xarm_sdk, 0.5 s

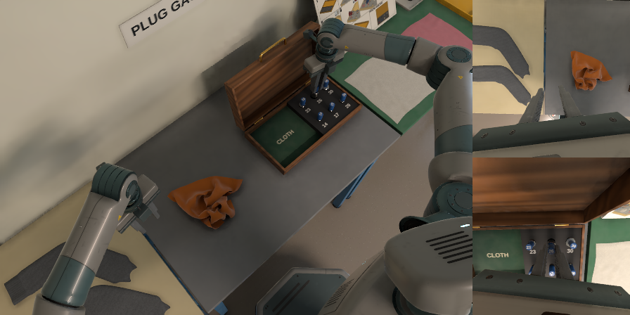R 620 -509 87, 0 0 -100, -21 -98 0, 17. L 580 234 241, 0 0 -100, 14 -99 0, 40. Base. Camera 200 233 1176, 34 -28 -90, -68 -73 -3
right.set_servo_cartesian([619.6, -509.4, 87.1, 179.9, -0.2, -12.0])
right.set_gripper_position(112)
left.set_servo_cartesian([580.1, 233.9, 240.9, 179.8, 0.3, 8.1])
left.set_gripper_position(266)
base.move(0.0, 0.0, 0.0)

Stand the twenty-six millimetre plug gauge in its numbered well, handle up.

right.set_servo_cartesian([619.8, -509.0, 73.9, 179.9, -0.2, -12.0])
right.set_gripper_position(56)
left.set_servo_cartesian([580.1, 234.0, 241.0, 179.7, 0.3, 8.1])
